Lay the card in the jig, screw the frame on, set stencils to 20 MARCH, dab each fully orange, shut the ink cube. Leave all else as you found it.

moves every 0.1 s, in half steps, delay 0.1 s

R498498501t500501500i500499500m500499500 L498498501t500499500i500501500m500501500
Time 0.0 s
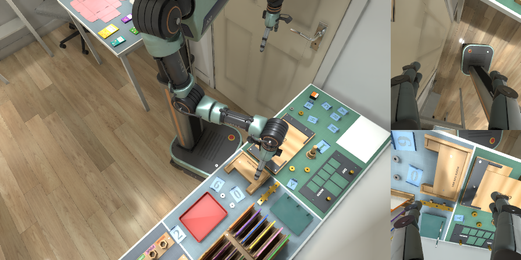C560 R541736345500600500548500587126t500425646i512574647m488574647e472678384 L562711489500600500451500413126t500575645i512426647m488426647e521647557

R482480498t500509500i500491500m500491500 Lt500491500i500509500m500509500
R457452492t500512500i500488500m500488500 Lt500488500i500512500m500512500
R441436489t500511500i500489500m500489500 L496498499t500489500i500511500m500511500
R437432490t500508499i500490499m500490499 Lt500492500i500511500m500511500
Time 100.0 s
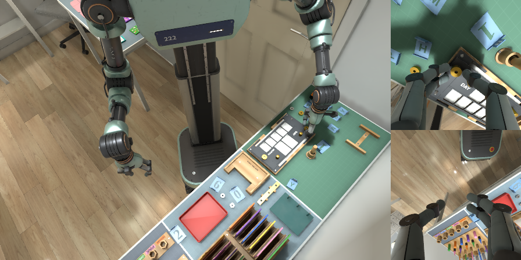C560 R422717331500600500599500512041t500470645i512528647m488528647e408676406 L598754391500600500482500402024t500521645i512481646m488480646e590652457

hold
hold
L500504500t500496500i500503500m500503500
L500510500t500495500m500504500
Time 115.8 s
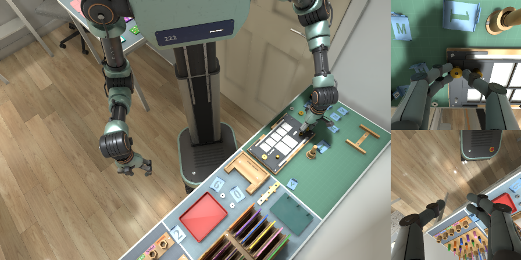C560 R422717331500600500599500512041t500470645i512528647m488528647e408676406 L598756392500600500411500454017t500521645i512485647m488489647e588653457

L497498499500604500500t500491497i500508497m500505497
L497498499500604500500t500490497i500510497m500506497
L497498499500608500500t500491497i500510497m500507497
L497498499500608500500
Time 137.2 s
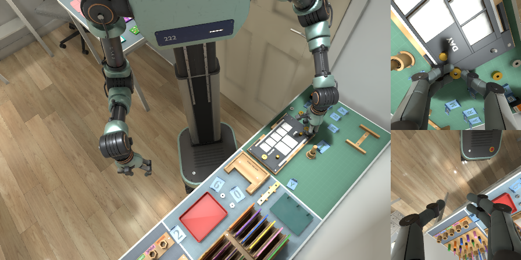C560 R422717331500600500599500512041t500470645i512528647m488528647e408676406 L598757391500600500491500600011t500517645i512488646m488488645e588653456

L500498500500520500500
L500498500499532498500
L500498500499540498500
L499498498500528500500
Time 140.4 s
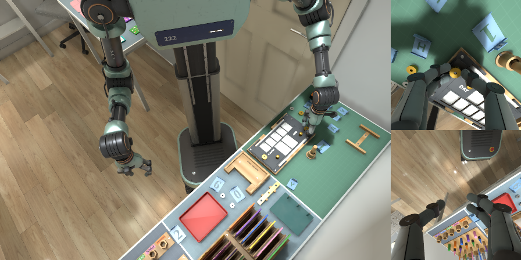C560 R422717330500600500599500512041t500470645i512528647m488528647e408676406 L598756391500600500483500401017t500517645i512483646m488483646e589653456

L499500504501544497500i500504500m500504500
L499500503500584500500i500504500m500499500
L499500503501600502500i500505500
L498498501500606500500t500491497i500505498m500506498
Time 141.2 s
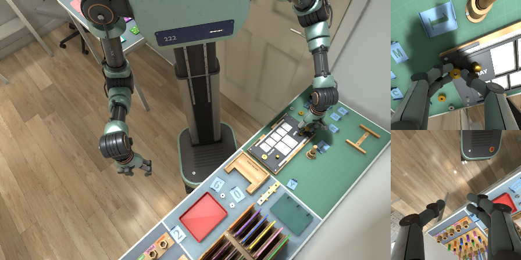C560 R422717330500600500599500512041t500470645i512528647m488528647e408676406 L598757391500600500401500489012t500517645i512487646m488487646e588654456

L499498503500608500500
L501496502500606500500t500482492i500513495m500513495
L501496502500606500500t500484494i500511496m500511496
L501498502500606500500t500483493i500512495m500512495
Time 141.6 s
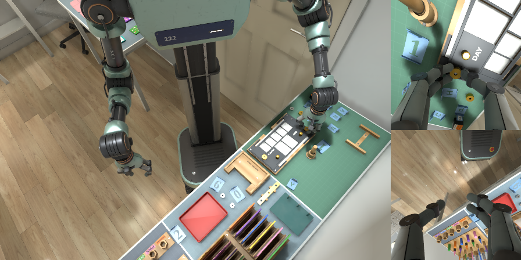C560 R422717330500600500599500512041t500470645i512528647m488528647e408676406 L598757391500600500423500563012t500517645i512487646m488487646e588653456

L500498500500608500500t500481491i500514494m500514494
L500498500500606500500t500479489i500515493m500516493
L500496500500608500500t500477489i500516493
L500496500500598500500t500478489i500515493
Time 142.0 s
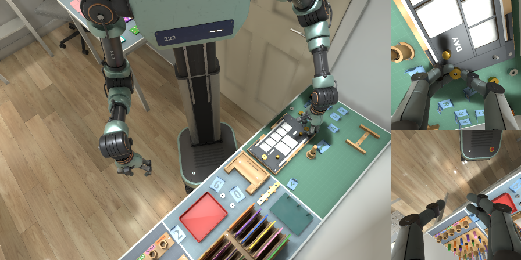C560 R422717331500600500599500512041t500470645i512528647m488528647e408676406 L598757391500600500491500600011t500516645i512488646m488487646e588653456

L500496500500562500500
hold
hold
hold
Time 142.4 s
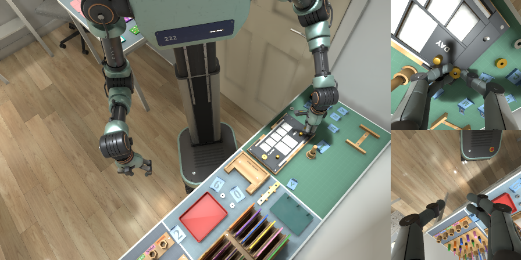C560 R422717331500600500599500512041t500470645i512528647m488528647e408676406 L598757391500600500518500598011t500516645i512487646m488488645e588653456

L497492499t500489496i500509497m500508497
L497488499500494500500t500499500i500501500m500500501
L497488499500462500500t500501500i500499500m500498500
L497490499500428500500t500502499i500498499m500497499
L498494501500412500500t500502499i500497499m500497499
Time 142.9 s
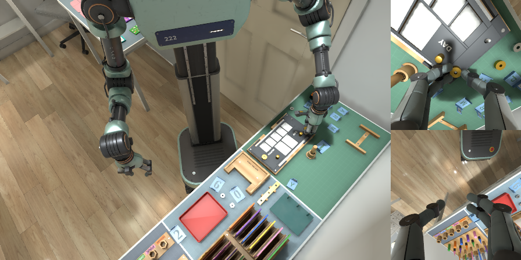C560 R422717331500600500599500512041t500470645i512528647m488528647e408676406 L598755391500600500499500600015t500519645i512486646m488487646e589652456

L499498503499408498500i500497500
L499500504499406498500i500496500m500496500
L499500504500410500500i500496501m500496501
L499500503500410500500t500500501
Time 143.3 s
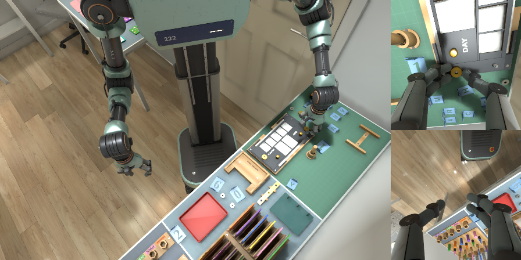C560 R422717330500600500599500512041t500470645i512528647m488528647e408676406 L598755391500600500436500577020t500520645i512482646m488483645e589652457

L500498500500412500500t500501501
L499498503500444500500
L499498503m500499500
hold
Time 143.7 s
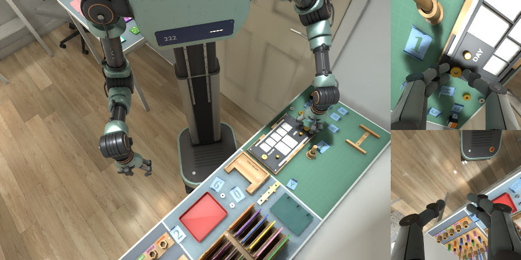C560 R422717330500600500599500512041t500470645i512528647m488528647e408676406 L598755391500600500407500537023t500521646i512480647m488481646e589652456

hold
L498502501498500501500t500495500i500505500m500504500
L498506501
L498506501t500495500i500505500m500504500
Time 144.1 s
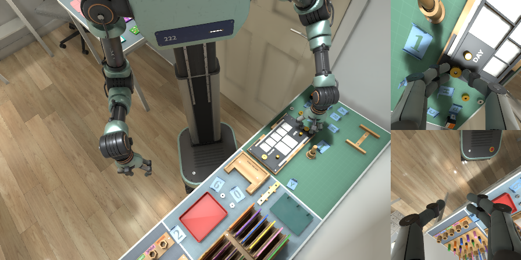C560 R422717330500600500599500512041t500470645i512528647m488528647e408676406 L598756391500600500407500536018t500518646i512483647m488483646e589653456

L500502500499502498500t500500499i500505500m500504500
L501500502499518498500t500501500i500505500m500504500
L501498502500538500500i500501500m500505500
L498498501500546500500t500496498i500503498m500502499
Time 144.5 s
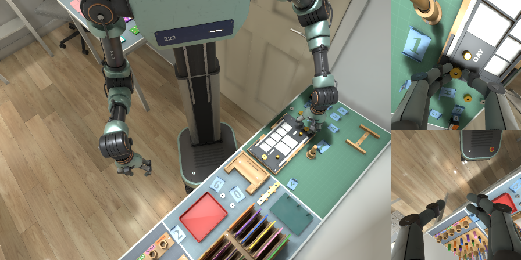C560 R422717330500600500599500512041t500470645i512528647m488528647e408676406 L598756391500600500413500549016t500520646i512486647m488486647e589653456

L498500501500546500500t500486495i500510496m500507497
L498498501500546500500t500478490i500517493m500513494
L498498501500546500500t500482493i500513495m500510496
L498498501500546500500t500482492i500514494m500510496
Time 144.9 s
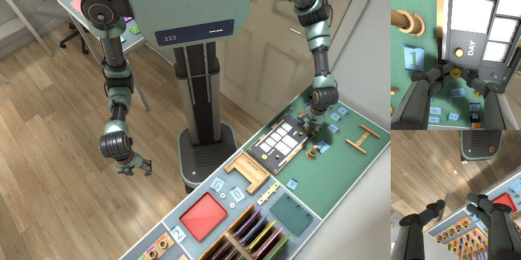C560 R422717331500600500599500512041t500470645i512528647m488528647e408676406 L598757391500600500435500576012t500517645i512487647m488488646e588653456

L497498499500546500500t500481491i500517493m500512495
L497498499500546500500t500478489i500520491m500513494
L497498499500546500500t500477489i500521491
L495498498500548500500
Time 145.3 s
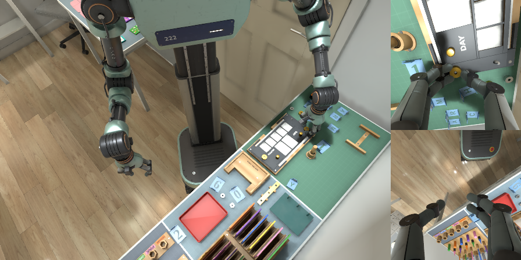C560 R422717331500600500599500512041t500470645i512528647m488528647e408676406 L599757392500600500464500593011t500516645i512485647m488491645e588653456

L493496498498548501500i500522490m500510496
L495496498498546501500
L495498498500548500500
L493496498500546500500
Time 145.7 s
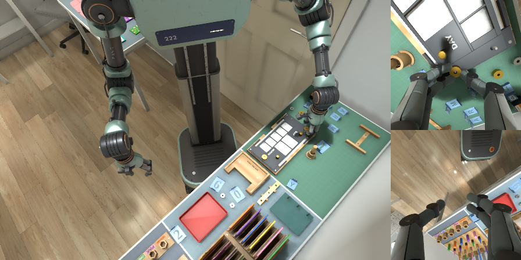C560 R422717331500600500599500512041t500470645i512528647m488528647e408676406 L599757391500600500499500600009t500516645i512485647m488494644e589653456

L491496499500542500500i500524489m500505497
L489498500500528500500
Li500526488m500502499
Lm500499500
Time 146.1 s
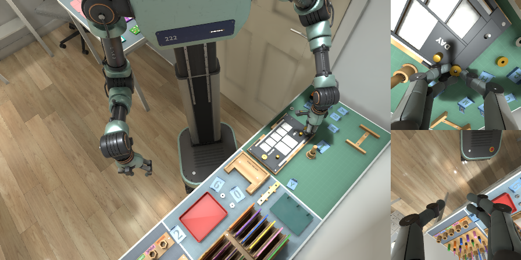C560 R422717330500600500599500512041t500470645i512528647m488528647e407676406 L599757391501600500519500598007t500515645i512484647m488497642e589653456

hold
L496498501500500500500m500497502
hold
hold
hold
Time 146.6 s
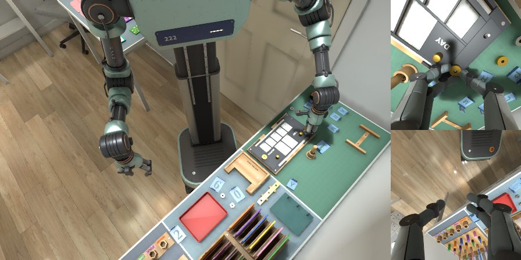C560 R422717331500600500599500512041t500470645i512528647m488528647e407676406 L599756391501600499519500598007t500515644i512484647m488497642e589653456

L498498501
Li500527487m500497502
hold
hold
L498498501
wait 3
Li500528486m500497502
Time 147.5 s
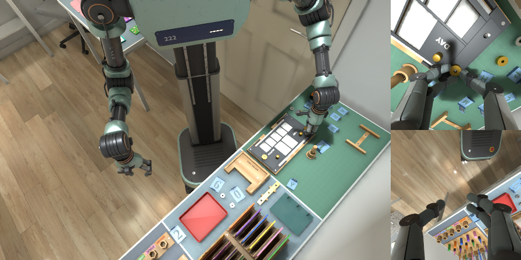C560 R422717331500600500599500512041t500470645i512528647m488528647e408676406 L599756391501600499519500598008t500515644i512484647m488496644e589653456

Lt500488495i500516494m500498501
Lt500499500i500502500m500500499
Lt500501500i500499500m500499500
Lt500502500i500498500m500497500
Lt500503500i500497500m500495501
Lt500506500i500494500m500487502
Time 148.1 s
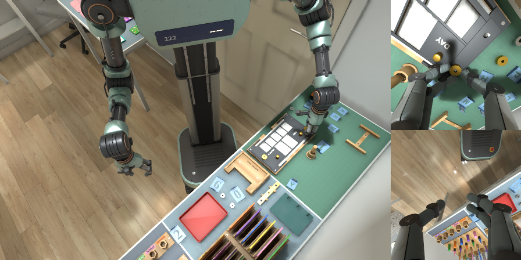C560 R422717331500600500599500512041t500470645i512528647m488528647e408676406 L599756391501600499519500598013t500518645i512481648m488495643e589653456

Lt500507500i500494499m500482503
Lt500504500m500481503
Li500498499m500491502
Li500501500m500498501
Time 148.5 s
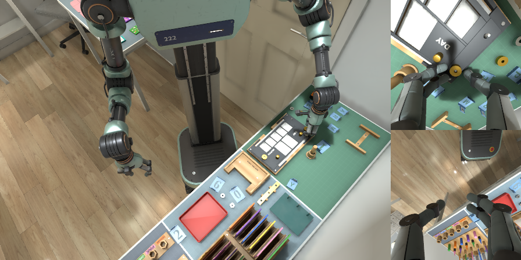C560 R422717330500600500599500512041t500470645i512528647m488528647e408676406 L599756391501600500519500598031t500524645i512476647m488476646e589653456

L496492501
L492476501501500502500
L492466507501486502500
L495464521500460500500
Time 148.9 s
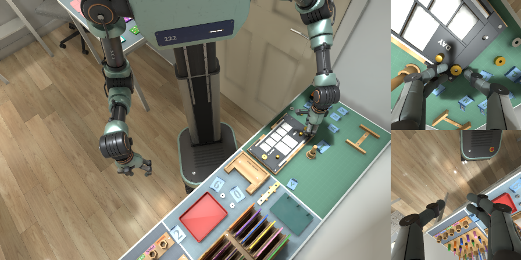C560 R422717330500600500599500512041t500470645i512528647m488528647e408676406 L598752391500600500515500599029t500524645i512477647m488477646e592650457

L497474535500434500500
L500496542500418500500
L502512548500408500500
L500516549498404501500
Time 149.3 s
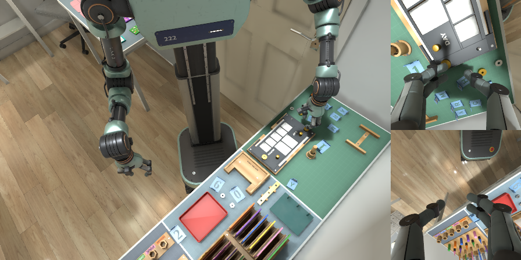C560 R422717331500600500599500512041t500470645i512528647m488528647e408676406 L598751400500600500459500591029t500524645i512477647m488478646e596642461

L500516549498402501500
L502516548500402500500
L501516546500404500500
L501516544500412500500
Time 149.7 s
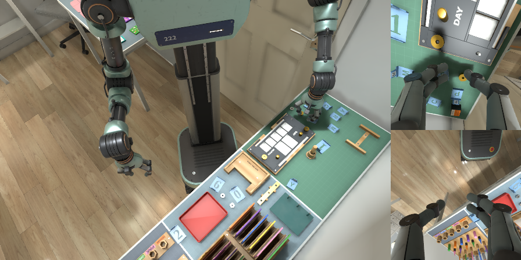C560 R422717331500600500599500512041t500470645i512528647m488528647e408676406 L599755410500600500409500542029t500524645i512477647m488478646e595639465

L499514540500422500500
L499510532500436500500
L499506522500456500500
L500502511500478500500
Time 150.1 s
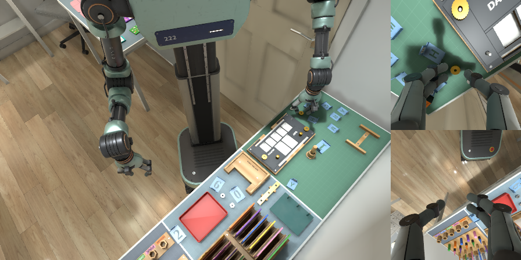C560 R422717331500600500599500512041t500470645i512528647m488528647e408676406 L599757417500600500400500495029t500524645i512477647m488478646e594638468

hold
hold
hold
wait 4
L500512500
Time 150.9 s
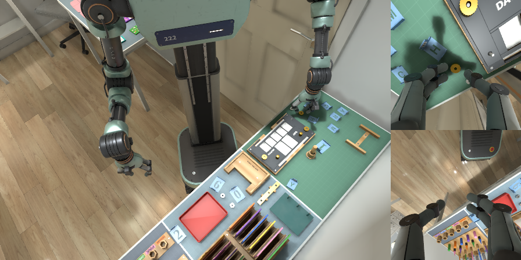C560 R422717331500600500599500512041t500470645i512528647m488528647e408676406 L599757417500600500400500493029t500524645i512477647m488478646e594638468

L501526502
L499528503
L498520501
L498510501
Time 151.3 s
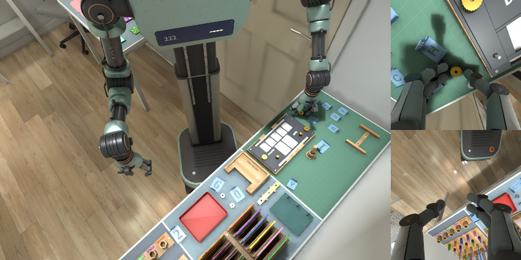C560 R422717331500600500599500512041t500470645i512528647m488528647e408676406 L599762417500600500400500493029t500524645i512477647m488478646e589644468

hold
hold
Lt500496500i500505500m500505500
hold
Lt500496500i500505500
